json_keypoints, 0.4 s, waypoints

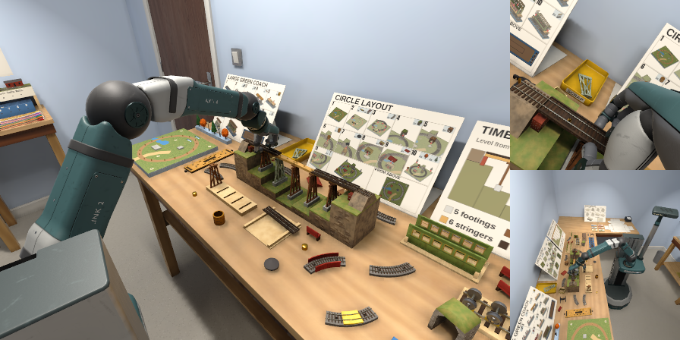R 356 -617 131, 21 3 -98, 14 -99 0, 11, tips 18 28 106, 18 64 108, 7 44 70. Base. Camera -361 -154 562, 74 -43 -51, -53 -84 -7
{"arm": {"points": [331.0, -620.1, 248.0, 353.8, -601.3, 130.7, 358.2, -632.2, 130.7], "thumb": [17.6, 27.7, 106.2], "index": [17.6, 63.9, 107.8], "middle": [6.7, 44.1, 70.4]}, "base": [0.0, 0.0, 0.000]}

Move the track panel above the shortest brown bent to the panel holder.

{"arm": {"points": [332.0, -620.7, 250.0, 355.4, -607.6, 132.6, 358.1, -627.4, 132.6], "thumb": [18.1, 31.5, 105.0], "index": [18.7, 57.8, 105.1], "middle": [6.7, 44.1, 65.9]}, "base": [-0.2, 0.0, 0.000]}
